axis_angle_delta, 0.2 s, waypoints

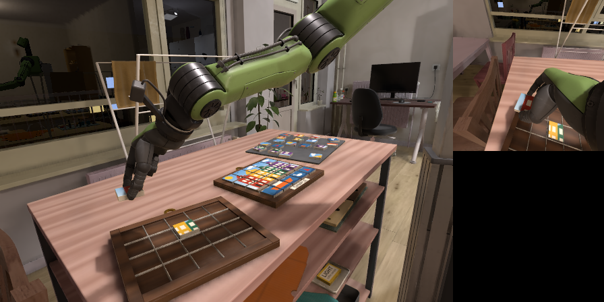R 443 -675 145, 43 -22 -87, -53 -85 -4, 25, tips 16 19 124, 15 74 125, 6 45 63, -10 43 56. Base. Camera 740 -310 335, -85 -45 -29, -46 89 -5

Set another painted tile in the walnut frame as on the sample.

position: -0.1 -0.1 0.0; rotation: -0.61 -0.78 0.11 0.1; gripper: 1.0; thumb: 0.1 1.1 -0.2; index: 0.1 -1.0 -0.2; middle: 0.0 0.0 0.0; ring: 0.0 0.0 0.0
base: 0.0 0.0 2.1
